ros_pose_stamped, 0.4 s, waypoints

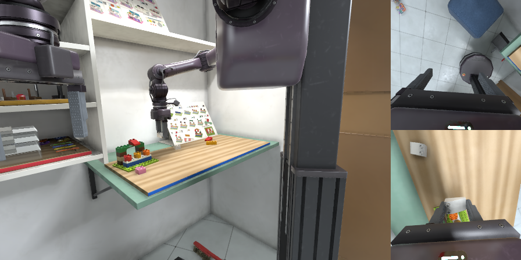R 427 -284 135, 0 0 -100, -76 65 0, 47. L 348 350 259, 0 0 -100, 0 -100 0, 110. Base. Camera 100 560 308, 19 -97 -17, -98 -19 -4
right_pose: {position: {x: 0.4275, y: -0.2842, z: 0.1346}, orientation: {x: 0.419, y: -0.908, z: -0.001, w: 0.001}}
right_gripper: {position: 0.0468}
left_pose: {position: {x: 0.3482, y: 0.3503, z: 0.2592}, orientation: {x: 1.000, y: 0.000, z: -0.001, w: 0.000}}
left_gripper: {position: 0.1100}
base: {forward: 0.0000, left: 0.0000, turn_left: 0.000}

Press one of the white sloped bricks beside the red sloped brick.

right_pose: {position: {x: 0.5174, y: -0.2231, z: 0.1519}, orientation: {x: 0.485, y: -0.874, z: -0.001, w: 0.001}}
right_gripper: {position: 0.0369}
left_pose: {position: {x: 0.3478, y: 0.3507, z: 0.2591}, orientation: {x: 1.000, y: 0.000, z: -0.001, w: 0.001}}
base: {forward: -0.0001, left: -0.0001, turn_left: 0.000}
